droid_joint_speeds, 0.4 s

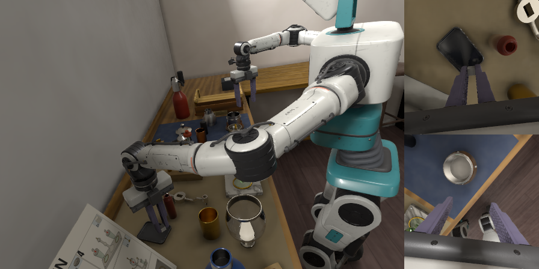R joints 95 37 -92 96 -86 90 -90, 480 -160 977, 0 0 -100, -51 -86 0, 78. L joints 70 71 -78 68 86 -82 -23, 459 566 869, 0 0 -100, -34 -94 0, 16. Torso joints 385. Base. Camera 8 871 1430, 54 -70 -47, -83 -53 -16

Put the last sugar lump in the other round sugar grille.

[0.01, 0.00, 0.00, -0.01, 0.01, 0.01, 0.00, 0.39, 0.16, 0.32, 0.01, 1.04, 0.01, -0.23, 0.32, 0.89, -0.004, 0.000, 0.000, 0.000]
